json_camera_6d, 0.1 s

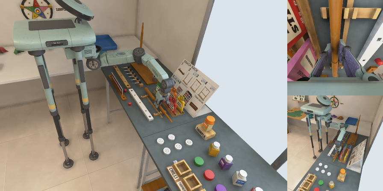R 113 67 1443, -21 60 77, -89 21 -40, 20. Base. Camera 1772, 9 -78 -62
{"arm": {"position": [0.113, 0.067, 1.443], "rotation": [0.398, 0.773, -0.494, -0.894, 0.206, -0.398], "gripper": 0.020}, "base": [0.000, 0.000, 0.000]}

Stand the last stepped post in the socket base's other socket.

{"arm": {"position": [0.115, 0.052, 1.431], "rotation": [0.398, 0.773, -0.494, -0.894, 0.206, -0.398], "gripper": 0.000}, "base": [0.000, 0.000, 0.000]}
